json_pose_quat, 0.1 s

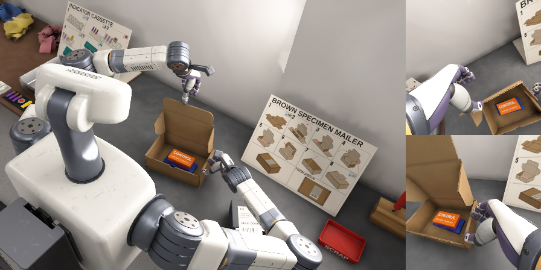R 516 -33 87, -14 69 -71, 99 14 -7, 44, tips 18 17 125, 22 76 125, 4 76 125, -12 77 122, -28 79 109. L 599 122 293, -17 -4 -98, -97 -19 18, 59, tips 15 -10 124, 21 -84 125, 4 -84 125, -12 -85 121, -27 -87 109. Base. Camera -203 -427 1134, 59 35 -73, 57 -82 6
{"right": {"position": [0.516, -0.033, 0.087], "rotation": [0.306, -0.617, -0.689, -0.225], "gripper": 0.044, "thumb": [0.018, 0.017, 0.125], "index": [0.022, 0.076, 0.125], "middle": [0.004, 0.076, 0.125], "ring": [-0.012, 0.077, 0.122], "little": [-0.028, 0.079, 0.109]}, "left": {"position": [0.599, 0.122, 0.293], "rotation": [0.068, 0.771, -0.631, -0.055], "gripper": 0.059, "thumb": [0.015, -0.010, 0.124], "index": [0.021, -0.084, 0.125], "middle": [0.004, -0.084, 0.125], "ring": [-0.012, -0.085, 0.121], "little": [-0.027, -0.087, 0.109]}, "base": [0.000, 0.000, 0.000]}

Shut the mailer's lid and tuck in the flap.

{"right": {"position": [0.515, -0.031, 0.076], "rotation": [0.305, -0.621, -0.688, -0.220], "gripper": 0.043, "thumb": [0.011, 0.018, 0.125], "index": [0.021, 0.077, 0.125], "middle": [0.004, 0.077, 0.126], "ring": [-0.012, 0.076, 0.122]}, "left": {"position": [0.584, 0.120, 0.287], "rotation": [0.069, 0.771, -0.631, -0.057], "index": [0.021, -0.083, 0.125]}}
